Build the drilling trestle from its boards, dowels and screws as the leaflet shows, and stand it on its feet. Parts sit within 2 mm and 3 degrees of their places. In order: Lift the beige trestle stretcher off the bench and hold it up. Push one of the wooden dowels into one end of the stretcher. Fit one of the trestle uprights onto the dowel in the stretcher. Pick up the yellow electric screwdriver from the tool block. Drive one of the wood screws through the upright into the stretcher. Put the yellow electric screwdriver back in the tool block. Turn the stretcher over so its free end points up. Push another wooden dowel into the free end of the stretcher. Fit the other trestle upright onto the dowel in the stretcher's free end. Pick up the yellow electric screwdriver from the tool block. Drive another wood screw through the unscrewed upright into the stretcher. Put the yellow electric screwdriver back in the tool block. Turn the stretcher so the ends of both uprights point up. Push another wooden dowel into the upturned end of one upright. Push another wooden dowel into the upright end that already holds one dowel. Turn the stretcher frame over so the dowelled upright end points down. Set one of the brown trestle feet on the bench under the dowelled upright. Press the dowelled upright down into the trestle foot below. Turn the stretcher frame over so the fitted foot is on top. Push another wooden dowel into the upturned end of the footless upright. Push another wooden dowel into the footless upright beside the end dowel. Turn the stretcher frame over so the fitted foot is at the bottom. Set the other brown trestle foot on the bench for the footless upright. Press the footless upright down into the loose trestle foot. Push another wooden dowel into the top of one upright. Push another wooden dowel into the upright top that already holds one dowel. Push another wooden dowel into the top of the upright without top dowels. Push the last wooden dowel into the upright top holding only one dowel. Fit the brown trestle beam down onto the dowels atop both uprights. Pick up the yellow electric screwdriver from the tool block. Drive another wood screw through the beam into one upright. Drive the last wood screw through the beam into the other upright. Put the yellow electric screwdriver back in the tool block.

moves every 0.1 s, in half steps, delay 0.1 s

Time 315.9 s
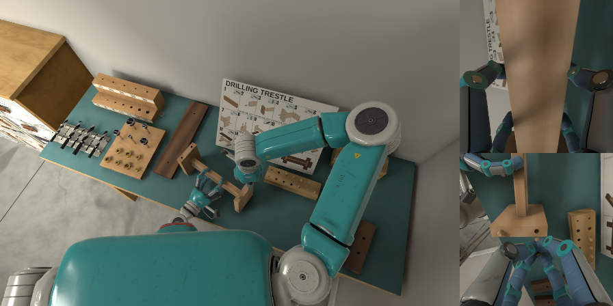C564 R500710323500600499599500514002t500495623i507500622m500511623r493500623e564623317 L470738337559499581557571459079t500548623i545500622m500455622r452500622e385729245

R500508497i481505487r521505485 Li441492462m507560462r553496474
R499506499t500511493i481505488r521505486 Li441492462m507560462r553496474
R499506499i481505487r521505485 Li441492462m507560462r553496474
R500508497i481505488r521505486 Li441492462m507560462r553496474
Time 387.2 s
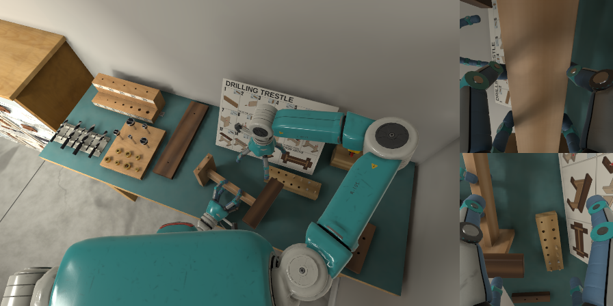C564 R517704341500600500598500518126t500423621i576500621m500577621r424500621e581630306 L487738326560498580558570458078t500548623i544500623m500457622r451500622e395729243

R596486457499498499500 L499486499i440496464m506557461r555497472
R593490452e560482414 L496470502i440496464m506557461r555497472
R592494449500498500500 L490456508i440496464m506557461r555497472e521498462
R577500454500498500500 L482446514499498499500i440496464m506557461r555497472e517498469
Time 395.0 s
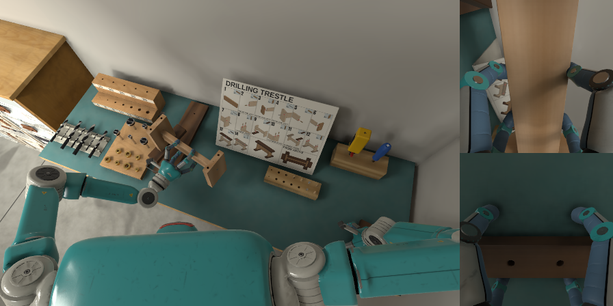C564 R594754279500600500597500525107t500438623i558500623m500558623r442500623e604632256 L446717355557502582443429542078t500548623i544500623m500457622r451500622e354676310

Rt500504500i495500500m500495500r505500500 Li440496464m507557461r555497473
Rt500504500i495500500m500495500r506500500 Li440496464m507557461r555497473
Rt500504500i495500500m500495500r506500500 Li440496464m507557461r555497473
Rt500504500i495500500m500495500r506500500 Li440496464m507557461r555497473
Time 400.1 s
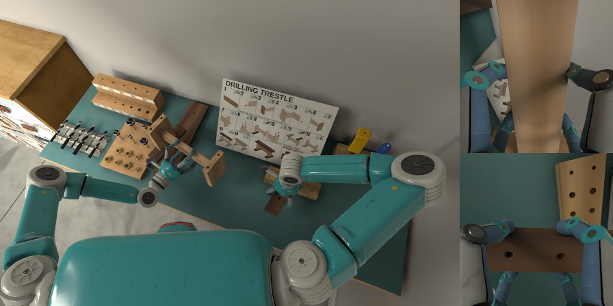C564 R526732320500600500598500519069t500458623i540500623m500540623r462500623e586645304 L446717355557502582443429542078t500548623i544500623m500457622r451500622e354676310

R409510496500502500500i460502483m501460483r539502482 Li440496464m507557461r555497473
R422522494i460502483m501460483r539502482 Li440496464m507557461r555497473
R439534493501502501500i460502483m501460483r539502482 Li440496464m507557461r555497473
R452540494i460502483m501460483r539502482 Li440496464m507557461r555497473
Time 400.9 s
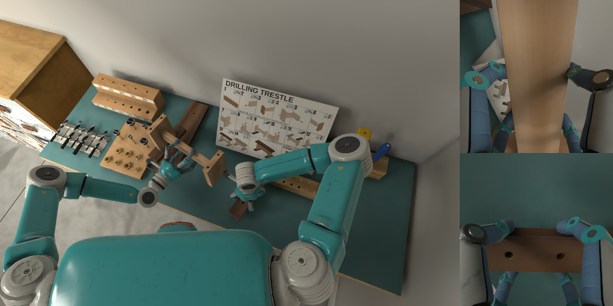C564 R499746319500600500599500516069t500458623i540500623m500540623r462500623e564663319 L446717356557502582443429542078t500548623i544500623m500457622r451500622e354676310

R493526496i460502483m501460483r539502482 Li440496464m507557461r555497473
R497516497i460502483m501460483r539502482 Lt500456484i440496464m507557461r555497473
Ri460502483m501460483r539502482 Li440496464m507557461r555497473
Ri460502483m501460483r539502482 Li440496464m507557461r555497473
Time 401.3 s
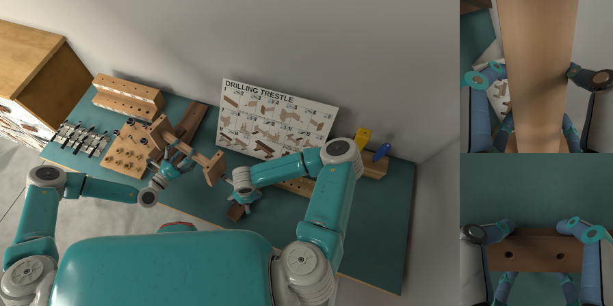C564 R497752319500600500599500516069t500458623i540500623m500540623r462500623e562666319 L446717356557502582443429542078t500548623i544500623m500457622r451500622e354676310

Ri460503483m501460483r539503482 Li440496464m507557461r554497473
R501496499i460503483m501460483r539503482 Li440496464m507557461r554497473
R501498499i460503483m501460483r539503482 Li440496464m507557461r554497473
R500502497i460503483m501460483r539503482 Li440496464m507557461r554497473
R500504497i460503483m501460483r539503482 Li440496464m507557461r554497473
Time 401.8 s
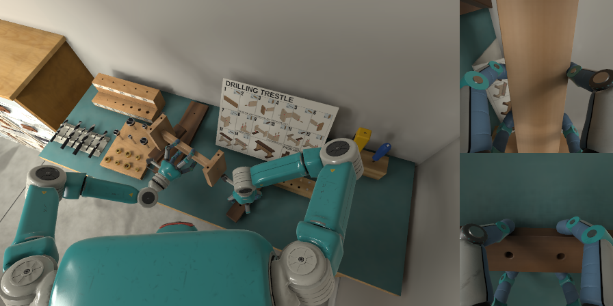C564 R497752319500600500599500516069t500458623i540500623m500540623r462500623e562666319 L446717356557502582443429542078t500548623i544500623m500457622r451500622e354676310

R500504497i460503483m501460483r539503482 Li440496464m507557461r554497473
R500506497i460503483m501460483r539503482 Li440496464m507557461r554497473
R500506497i460503483m501460483r539503482 Li440496464m507557461r554497473
R500506497i460503483m501460483r539503482 Li440496464m507557461r554497473
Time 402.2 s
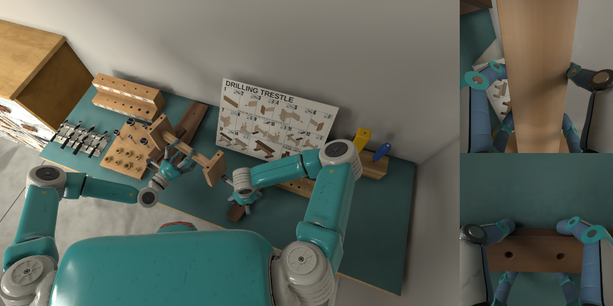C564 R497754319500600500599500516069t500458623i540500623m500540623r462500623e562668319 L446717356557502582443429542078t500548623i544500623m500457622r451500622e354676310

R500506497i460503483m501460483r539503482 Li440496464m507557461r554497473
R500496497i460503482m501460483r539503482 Li440496464m507557461r554497473
Ri460503483m501460483r539503482 Li440496464m507557461r554497473
Ri460503483m501460483r539503482 Li440496464m507557461r554497473
Ri460503483m501460483r539503482 Li440496464m507557461r554497473
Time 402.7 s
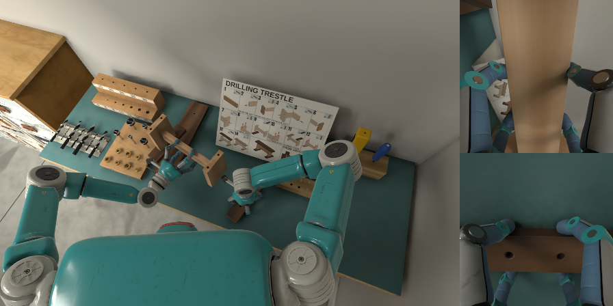C564 R497754319500600500599500516069t500458623i540500623m500541623r462500623e562668319 L446717355557502582443429542078t500548623i544500623m500457622r451500622e354676310

Ri460503483m501460483r539503482 Li440496464m507557461r554497473
Ri460503483m501460483r539503482 Li440496464m507557461r554497473
R501498499t500524494i465502487m501465487r534502487 Li440496464m507557461r554497473
Rt500510498i484501497m501484497r515501497 Li440496464m507557461r554497473
R501500499t500499500i501500500m500501500r500500501 Li440496464m507557461r554497473
Rt500498500i502500500m500502500r498500500 Li440496464m507557461r554497473
R500498497t500497500i503500500m500503500r498500500 Li440496464m507557461r554497473
R500496497t500497500i503500500m500503500r497500500 Li440496464m508557461r554497473
R500494497t500494500i507500500m500506500r492500500 Li440496464m508557461r554497473
R500490497t500494500i507500500m500507500r491500500 Li440496464m508557461r554497473
R500482497t500497500i505500500m500504500r493500500 Li440496464m508557461r554497473
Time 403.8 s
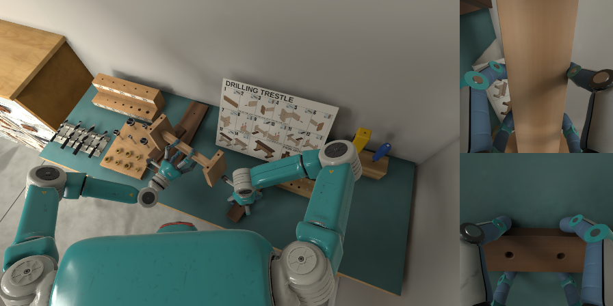C564 R497754319500600500599500516082t500452623i546500623m500546623r455500623e562668319 L446717356557502582443429542078t500548623i544500623m500457622r451500622e354676310

R501464499t500501500i502500500r497500500 Li440496464m508557461r554497473
R501446499 Li440496464m508557461r554497473
R500426497r501500500 Li440496464m508557461r554497473
R499410499 Li440496464m508557461r554497473
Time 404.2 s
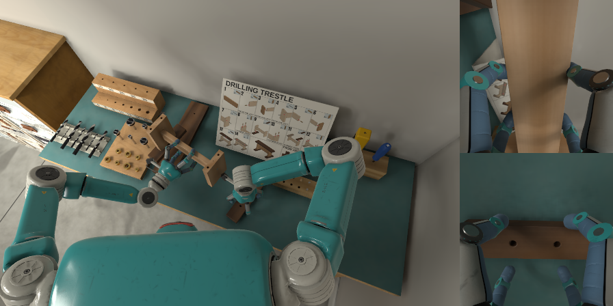C564 R497747319500600500599500516085t500451623i549500623m500549623r450500623e563663319 L446717356557502582443429542078t500548623i544500623m500457622r451500622e354676310

R500398500 Li440496464m508557461r554497473
R500396497 Li440496464m508557461r554497473
R497396500e504430501 L503500494i440496464m508557461r554497473
R492398503500502500500e497430500 L505506494i440496464m508557461r554497473
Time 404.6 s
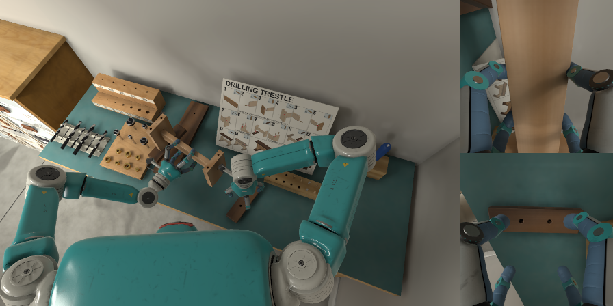C564 R497723319500600500599500516085t500451623i549500623m500549623r451500623e566646319 L446717356557502582443429542078t500548623i544500623m500457622r451500622e355676310

R485410508 L512520490i440496464m508557461r554497473
R478428512 L516532485i440496464m508557461r554497473
R479452514 L524536479i440496464m508557461r554497473
R482472511 L531530474i440496464m508557461r554497473
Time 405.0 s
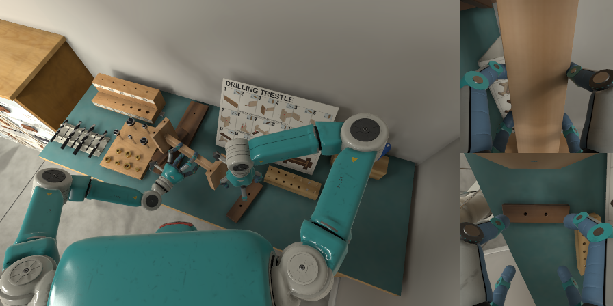C564 R494707321500600500599500515085t500451623i549500623m500549623r451500623e565638320 L448722354557502582443429542078t500548623i544500623m500457622r451500622e357680309

R487486505 L542522465i440496464m508557461r554497473
L548510462i440496464m508557461r554497473e538530502
L552500461i440496464m508557461r554497473
R501496499 L553496459i440496464m508557461r554497473
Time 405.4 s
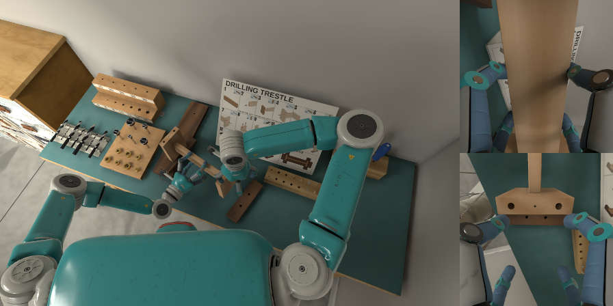C564 R491704323500600500599500516085t500451623i549500623m500549623r451500623e563636321 L457728347557502582443429542078t500548623i544500623m500457622r451500622e365688308

R500496500501500499500 L549492461i440496464m508557461r554497473
R500498497 L542494465i440496464m508557461r554497473
L533494476i440496464m508557461r554497473
L520494483i440496464m508557461r554497473
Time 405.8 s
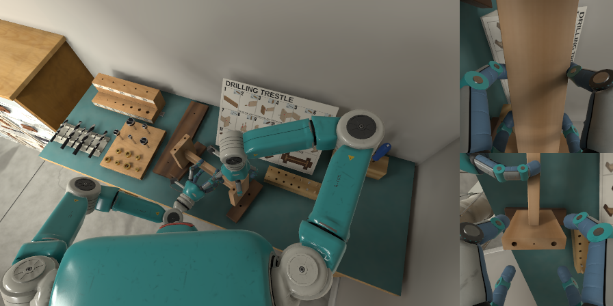C564 R491704323500600500599500515085t500451623i549500623m500549623r451500623e562636321 L468728339557502582443429542078t500548623i544500623m500457622r451500622e374695307

L508496491i440496464m508557461r554497473
Li440496464m508557461r554497473
Li440496464m508557461r554497473
Li440496464m508557461r554497473
